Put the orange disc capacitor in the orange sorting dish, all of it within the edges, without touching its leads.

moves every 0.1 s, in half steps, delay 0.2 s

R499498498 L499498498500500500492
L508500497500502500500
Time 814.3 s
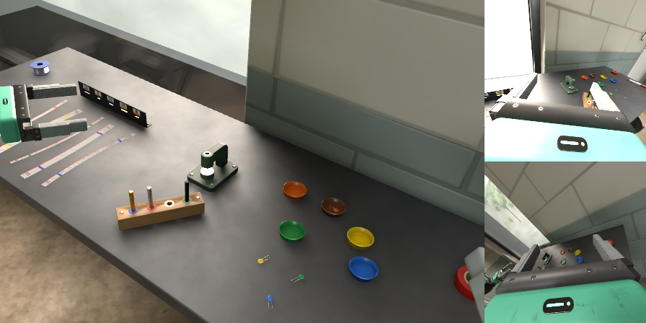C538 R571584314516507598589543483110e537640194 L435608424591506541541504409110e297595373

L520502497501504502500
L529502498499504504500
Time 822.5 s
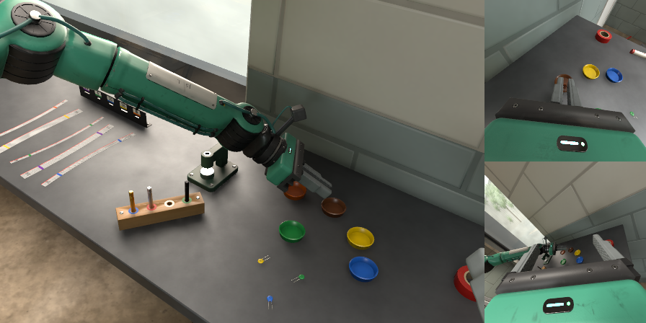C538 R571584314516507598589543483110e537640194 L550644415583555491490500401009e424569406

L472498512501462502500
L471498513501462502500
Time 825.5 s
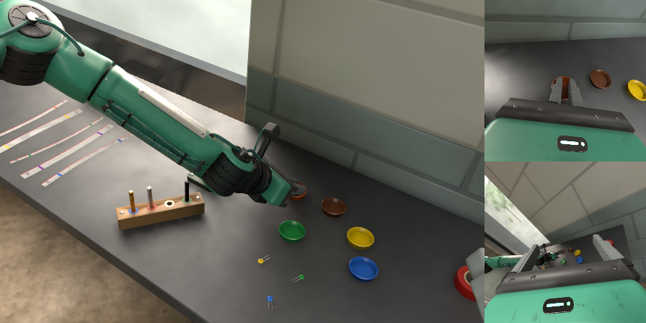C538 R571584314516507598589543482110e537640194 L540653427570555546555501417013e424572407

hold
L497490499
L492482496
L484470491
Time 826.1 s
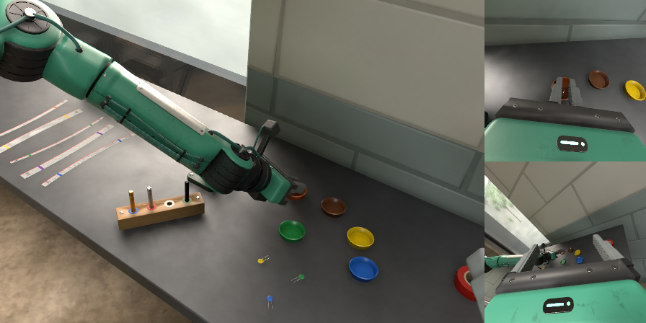C538 R571584314516507598589543482110e537640194 L538648425570555546555501417013e422569407

L456444473499500498540
L453440470500498500530
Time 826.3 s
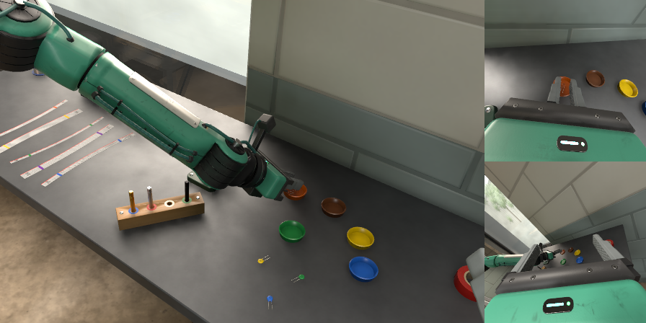C538 R571584314516507598589543483110e537640194 L534643423570554546555500417051e418565409

L456442471
L464454477
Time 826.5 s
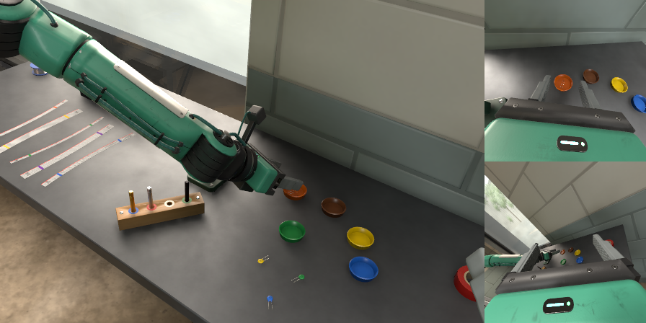C538 R571584314516507598589543483110e537640194 L530638420570554547555500417070e414559410

L475466484
L487482492
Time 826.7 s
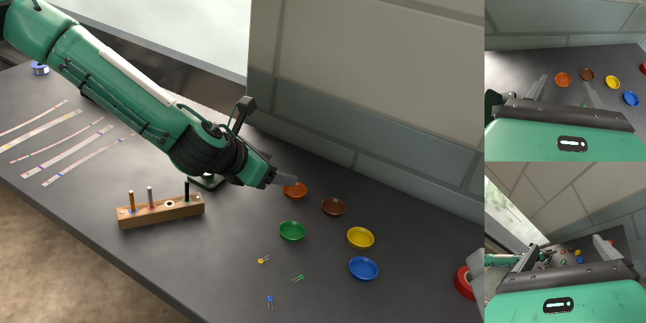C538 R571584314516507598589543483110e537640194 L525632417570554547556500417070e410555410

hold
hold
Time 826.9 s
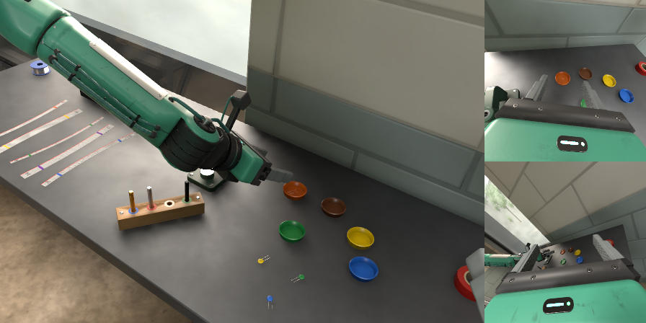C538 R571584314516507598589543483110e537640194 L525630416570554547556500417070e409553410

L497498499
hold
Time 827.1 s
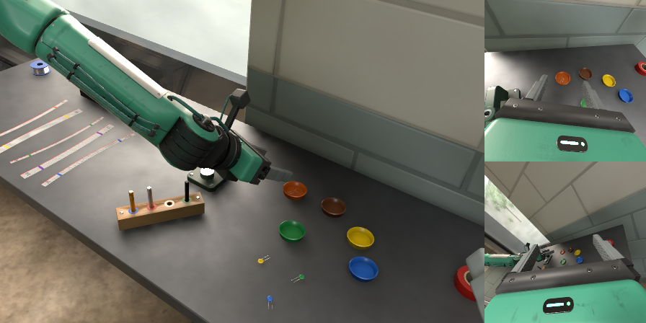C538 R571584314516507598589543482110e537640194 L525631417570554547556500417070e409553410

hold
hold
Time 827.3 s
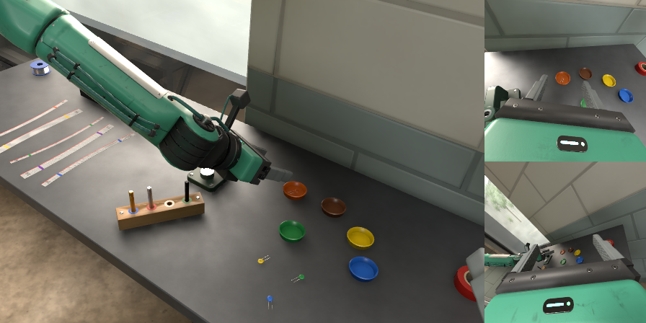C538 R571584314516507598589543482110e537640194 L525631416570554547556500417070e409553410

hold
hold
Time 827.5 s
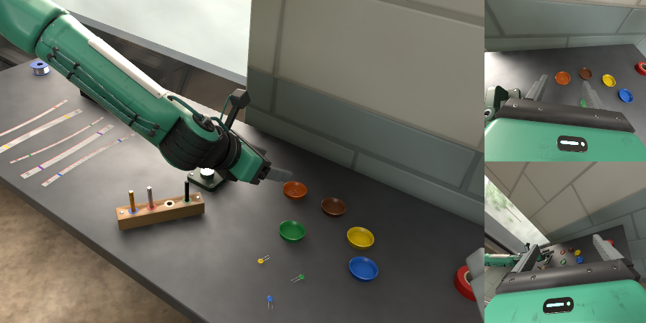C538 R571584314516507598589543482110e537640194 L525631416570554547556500417070e409553410

hold
hold
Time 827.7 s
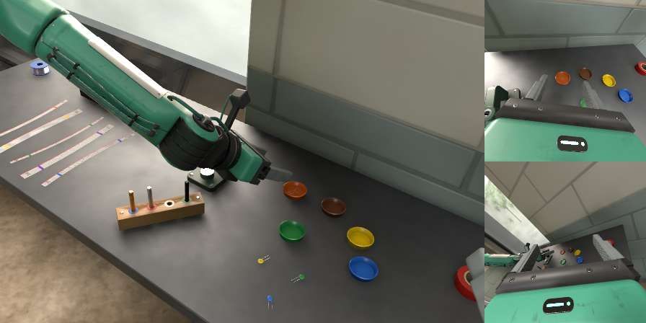C538 R571584314516507598589543482110e537640194 L525631416570554547556500417070e409553410

done
